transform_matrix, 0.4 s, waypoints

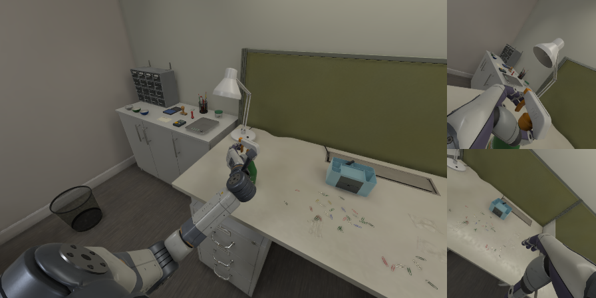R 450 -350 1086, 0 0 -100, 100 0 0, 96, tips 15 -12 123, 21 106 124, 4 106 125, -13 107 122, -28 104 102. L 667 265 925, 96 -12 -26, -15 -98 -13, 61, tips 15 -9 125, 24 -84 125, 6 -84 125, -10 -40 67, -21 -39 60. Base. Head 31 35. Camera 125 46 1338, 70 43 -57, 52 -85 0
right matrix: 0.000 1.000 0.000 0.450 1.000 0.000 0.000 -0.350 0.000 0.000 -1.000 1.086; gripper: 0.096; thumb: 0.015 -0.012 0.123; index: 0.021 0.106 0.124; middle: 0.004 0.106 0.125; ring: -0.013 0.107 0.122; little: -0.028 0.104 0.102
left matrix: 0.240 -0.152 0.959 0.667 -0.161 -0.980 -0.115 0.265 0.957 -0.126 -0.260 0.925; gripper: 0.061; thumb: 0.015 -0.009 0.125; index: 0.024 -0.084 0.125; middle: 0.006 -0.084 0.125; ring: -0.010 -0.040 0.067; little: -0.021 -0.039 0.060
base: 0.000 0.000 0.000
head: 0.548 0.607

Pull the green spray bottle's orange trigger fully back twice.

left matrix: 0.246 -0.154 0.957 0.666 -0.130 -0.984 -0.125 0.262 0.961 -0.094 -0.262 0.922; gripper: 0.026; thumb: 0.016 -0.036 0.121; index: 0.022 -0.069 0.124; middle: 0.006 -0.071 0.123; ring: -0.010 -0.040 0.064; little: -0.021 -0.039 0.057
